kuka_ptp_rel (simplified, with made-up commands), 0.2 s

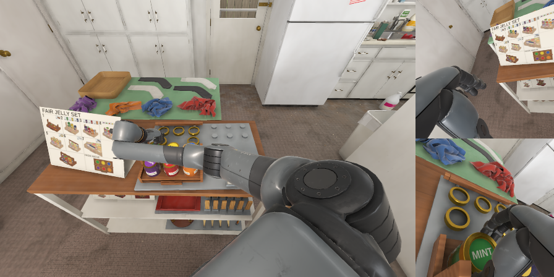R joints 51 13 -50 60 12 -97 106, 676 -118 119, 0 0 -100, 48 -88 0, 62, tips 16 7 123, 27 86 125, 6 86 124, -13 41 57. L joints -3 65 43 133 77 -103 25, 415 421 445, 0 0 -100, -100 0 0, 96, tips 17 13 122, 29 -106 123, 6 -107 125, -18 -107 121. Torso joints 737. Base. Head -35 46. Camera 115 -45 693, 57 -40 -72, -57 -82 0

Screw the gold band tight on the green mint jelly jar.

R: PTP_REL {A1 0.26, A2 -0.56, A3 0.24, A4 -0.86, A5 0.01, A6 -0.69, A7 1.22}
R: GRIP(47.3)
R: SET_thumb({thumb_x 0.5, thumb_y 1.1, thumb_z 0.0})
R: SET_middle({middle_x 0.0, middle_y -0.5, middle_z 1.0})
R: SET_ring({ring_x -0.1, ring_y 1.0, ring_z -0.9})
